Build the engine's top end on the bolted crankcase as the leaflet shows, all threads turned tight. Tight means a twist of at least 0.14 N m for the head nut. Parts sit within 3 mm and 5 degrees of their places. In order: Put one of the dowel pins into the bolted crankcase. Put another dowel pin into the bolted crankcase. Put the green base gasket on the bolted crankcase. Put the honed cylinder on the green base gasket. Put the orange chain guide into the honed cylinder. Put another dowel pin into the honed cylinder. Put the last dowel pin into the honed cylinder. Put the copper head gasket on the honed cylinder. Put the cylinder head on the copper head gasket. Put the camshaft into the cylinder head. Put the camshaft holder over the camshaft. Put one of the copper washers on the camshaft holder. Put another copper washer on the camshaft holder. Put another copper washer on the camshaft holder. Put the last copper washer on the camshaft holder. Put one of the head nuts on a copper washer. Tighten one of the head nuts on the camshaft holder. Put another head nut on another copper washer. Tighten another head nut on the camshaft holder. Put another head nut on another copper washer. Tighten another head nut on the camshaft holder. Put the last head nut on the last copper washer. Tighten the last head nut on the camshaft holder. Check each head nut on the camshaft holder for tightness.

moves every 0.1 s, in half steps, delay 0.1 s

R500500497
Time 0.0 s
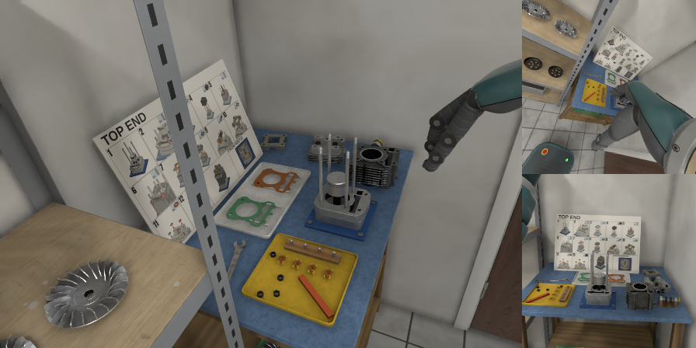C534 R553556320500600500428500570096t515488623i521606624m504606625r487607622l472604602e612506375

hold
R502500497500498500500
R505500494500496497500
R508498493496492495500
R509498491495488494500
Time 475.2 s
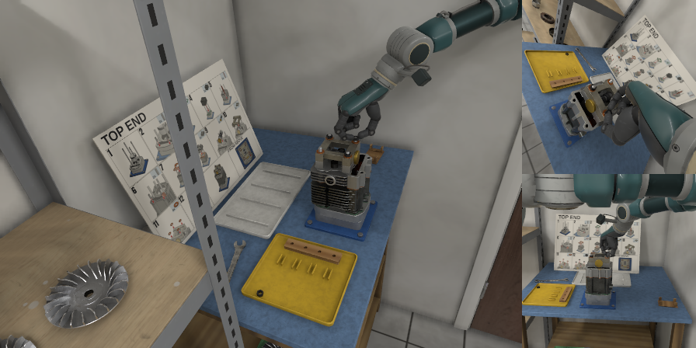C534 R544608435495600500400495493002t518535605i518559608m507544566r490542559l478541554e649540454

R502502497500566500500
R501502498502576501500
R499500497502584501500e445500511
R499500497503594499500
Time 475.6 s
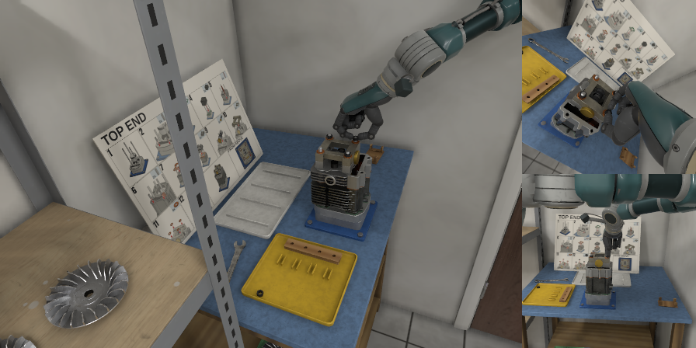C534 R545608435495600501407495536002t518535605i518559608m507544566r490542559l478541554e645541455

R499500497503604499500
R499500497503606499500
R501500498503600499500e391508495
R501500498503578499500
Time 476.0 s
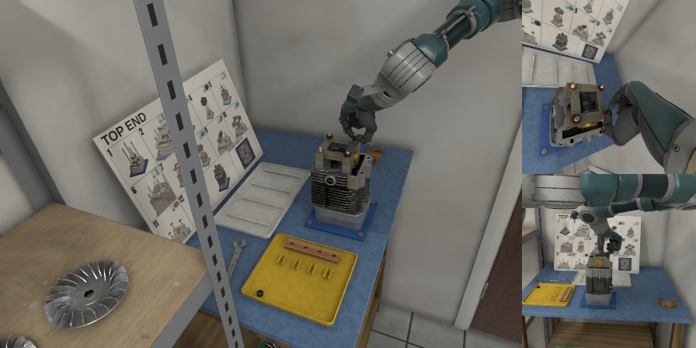C534 R545608435498600504462496592002t517534606i518558608m507544566r490542559l478541554e625543456

R501500498503552499500
R502500497501528498500
hold
hold
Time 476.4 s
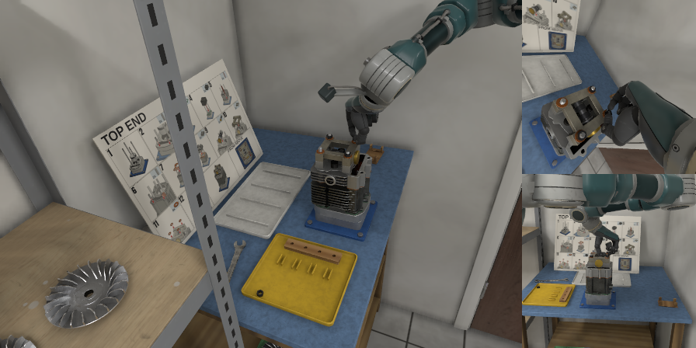C534 R545608435500600505494495600002t517534606i518558608m507544566r490542559l478541554e612544454

R501500498500496500500
R501500498500488500500t500501500i500499500
R501500498500472500500t500499500i500501500
R501500498500454500500
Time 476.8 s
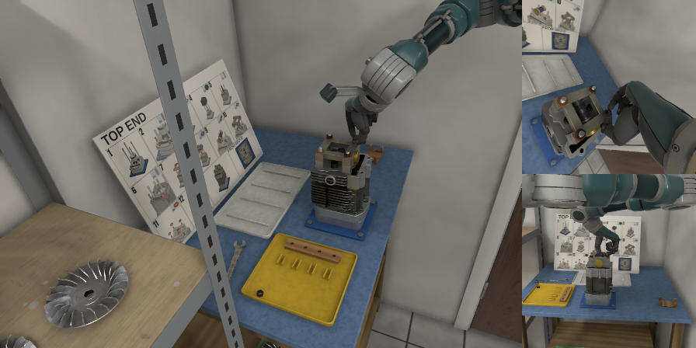C534 R545608435500600505490495599002t517534606i518558608m507544566r490542559l478541554e613544455

R501500498500430500500t500498500i500502500e580490510
R501500498499410502500t500497501i500503500
R501500498499398502500t500498500
R499500497499394502500e611490492
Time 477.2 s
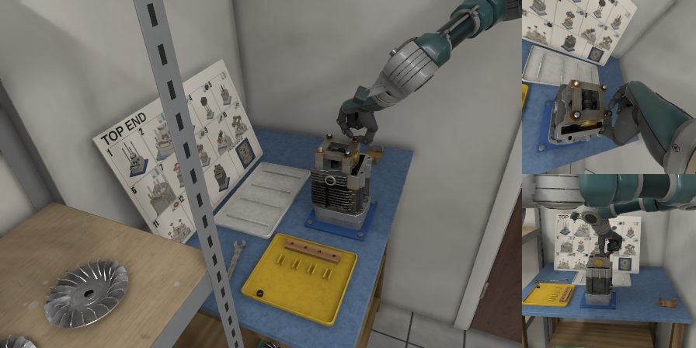C534 R545609435498600504438496578007t517531606i518561608m507544566r490542559l478541554e628542456

R498498496499404502500i500501500m500500502r500500502l500500501
R498498496499418502500t500501500m500499505
R498500496499428502500i499501500m500500506l500499502
R499498497499432502500m499500505r500500502l501498503
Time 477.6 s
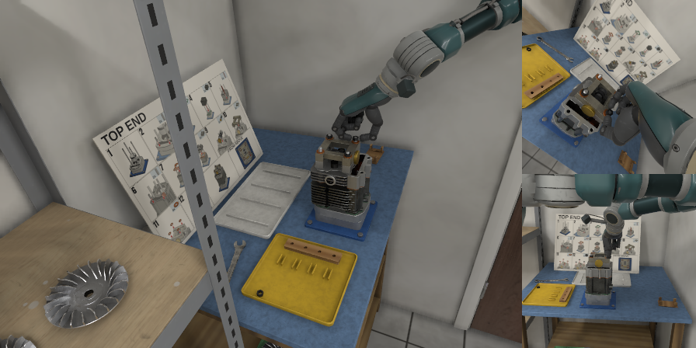C534 R545609435496600502403496523007t517531606i518562608m507544569r490541561l478541554e645541455

R499498497498434503500m499500504l501498503
R499498497497438501500m500500502r500500502l501499503
R499498497499438502500r500500502l500500502
R498498496499436502500m500500501r500500502
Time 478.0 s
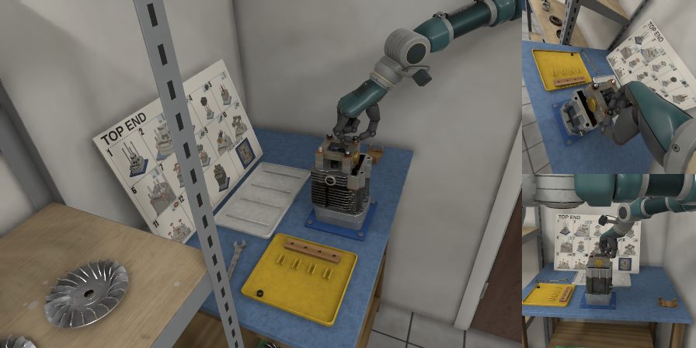C534 R544609435496600499403496476007t518531606i518563608m506544574r490541563l479539558e648540454

R499500494499432502500l500500501
R499500494498428499500r500499501
R499498494498422499500r500499501
R502498494500404500500e417490509
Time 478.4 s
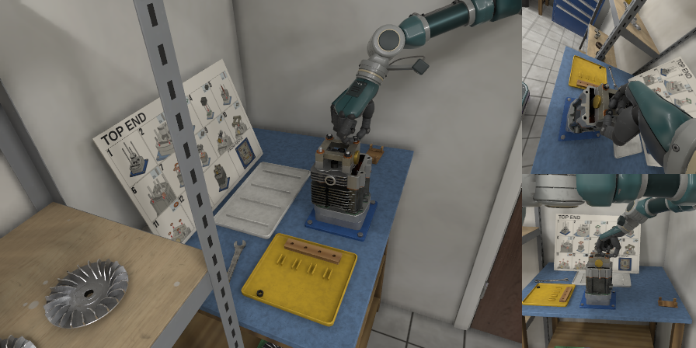C534 R544609434497600497427495432007t518532606i518563608m506543574r490541565l479539559e641541455

R502498494499388502500
R499496494497380501500e381494498
R502502494498380499500
R503500495501380498500
